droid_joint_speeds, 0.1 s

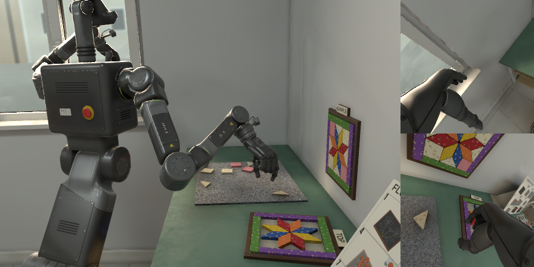R joints -30 28 51 124 5 -109 72, 115 -605 119, -1 -1 -100, -31 -95 1, 25, tips 15 19 125, 15 74 126, 6 44 74, -9 40 66, -21 39 59. L joints 103 50 -57 119 83 -109 64, 386 199 478, 0 0 -100, -100 0 0, 96, tips 15 12 123, 21 -106 124, 4 -106 125, -13 -107 122, -28 -104 102. Torso joints 365. Base. Camera -929 -822 527, 89 39 -23, 39 -92 -4

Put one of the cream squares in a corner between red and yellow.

[0.43, 0.12, -0.65, 0.02, -0.20, -0.19, 0.17, 0.74, 0.000, 0.000, 0.000, 0.000, 0.000, 0.000, 0.000, 0.000, 0.000, 0.000, 0.000, 0.000, 0.000, 0.000, 0.000, 0.00, 0.00, 0.00, 0.00, 0.00, 0.00, 0.00, 0.00, 0.000, 0.000, 0.000, 0.000, 0.000, 0.000, 0.000, 0.000, 0.000, 0.000, 0.000, 0.000, 0.000, 0.000, 0.000, 0.000, 0.000, 0.000, 0.00]
